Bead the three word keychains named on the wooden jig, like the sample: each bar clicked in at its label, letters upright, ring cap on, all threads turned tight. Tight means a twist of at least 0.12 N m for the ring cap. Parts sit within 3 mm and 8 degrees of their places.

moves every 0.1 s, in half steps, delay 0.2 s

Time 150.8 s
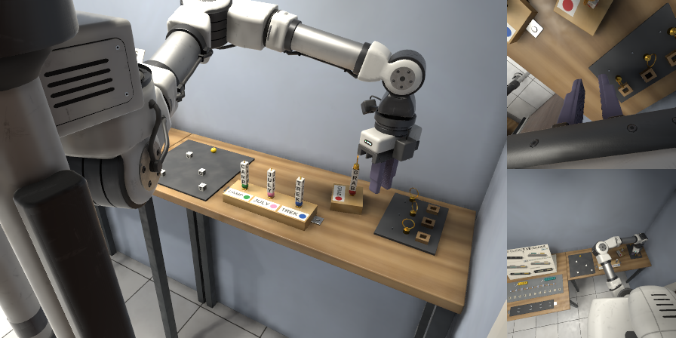C531 R566605404500600500584500555020e482528431

R529554491502458499500
R509536498500478500500
R503514500
R500502500
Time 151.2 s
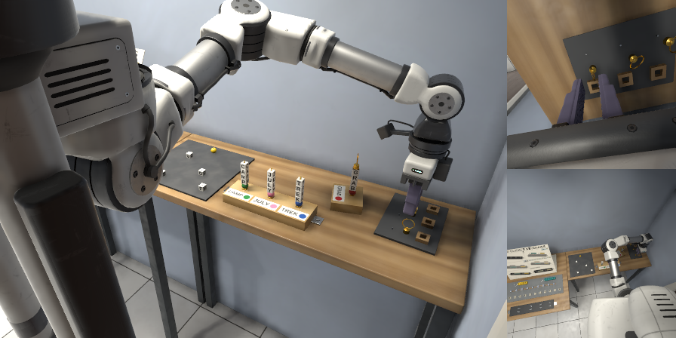C531 R579614399499600500554500584020e496533427

hold
R500502500
R500512500
R502524499
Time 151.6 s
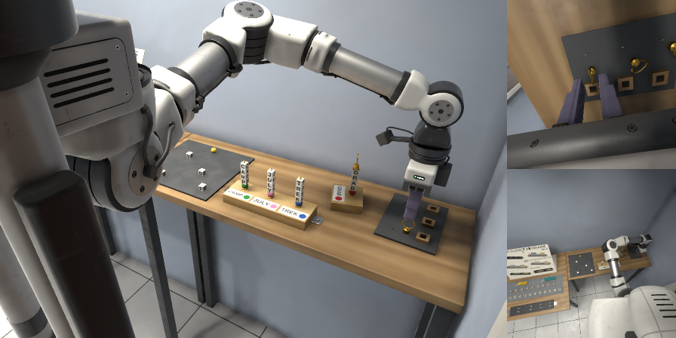C531 R579616399500600500551500586020e497534427

R502536499
R500540500
R500528500
R500510500
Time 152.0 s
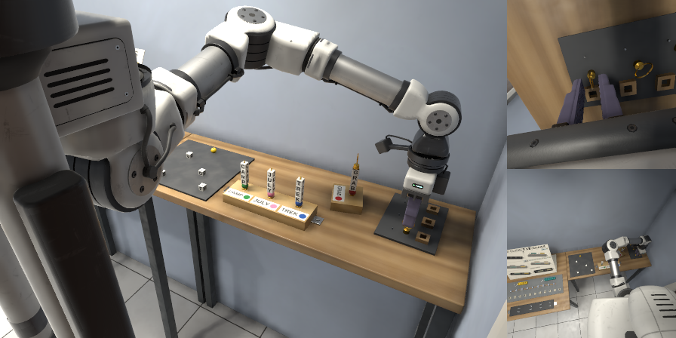C531 R580621399499600500551500586020e498536427

hold
R498500501502500499480
hold
R500500500500500500500
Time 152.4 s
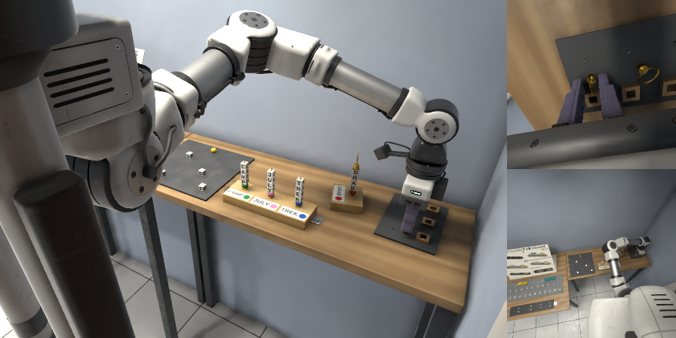C531 R580624399500600500551500586020e498538427

hold
hold
hold
hold
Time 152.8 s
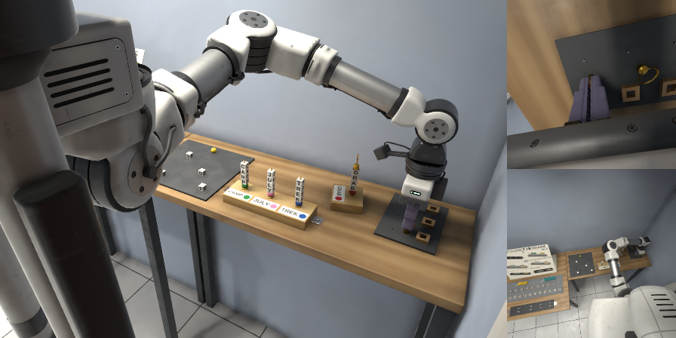C531 R580624399500600500551500586002e498538427

hold
R500466500
R497430503500498500500
R475412511500486500500
R447420521500474500500e439456515
R421442534500466500500e413472527
